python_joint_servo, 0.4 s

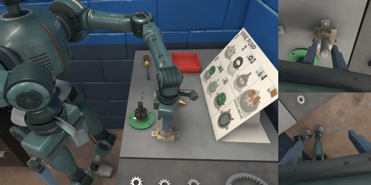R joints -25 129 31 116 -58 76 -139, 385 -287 244, 0 0 -100, 0 -100 0, 110. L joints 89 10 -100 68 93 -79 -115, 531 21 72, 0 -1 -100, 13 -99 1, 34. Torso joints 428. Base. Camera 639 -440 636, -31 69 -66, 93 37 -6
right.servo_j([-0.440, 2.244, 0.538, 2.024, -1.021, 1.318, -2.433])
right.gripper.move(0.110)
left.servo_j([1.550, 0.175, -1.753, 1.190, 1.631, -1.383, -1.999])
left.gripper.move(0.034)
torso.move(0.428)
base.move(0.000, 0.000, 0.000)

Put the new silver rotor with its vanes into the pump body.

right.servo_j([-0.442, 2.244, 0.537, 2.025, -1.023, 1.315, -2.433])
left.servo_j([1.549, 0.174, -1.757, 1.188, 1.631, -1.378, -1.990])
left.gripper.move(0.000)
torso.move(0.429)
